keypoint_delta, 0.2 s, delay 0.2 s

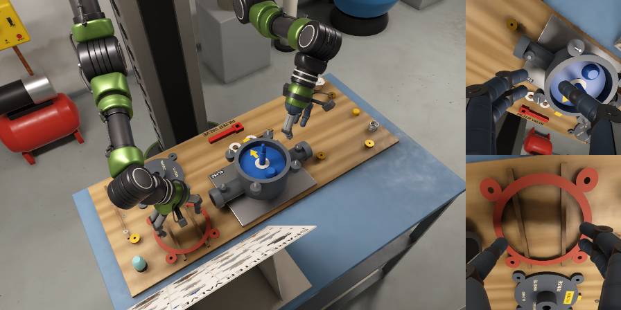R -181 836 431, 0 100 0, -85 0 -52, 90, tips 0 -54 146, 12 53 147, -12 53 147. L 131 701 625, -1 100 2, -54 1 -84, 38, tips 0 28 145, 12 -27 147, -12 -27 147. Base. Camera 903, -4 79 61, 100 5 0

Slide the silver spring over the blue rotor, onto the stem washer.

R500500500504500502496500497t500500500i500500500m500500500 L597534552504501491499501505t500501501i500499500m500499500 B500500500
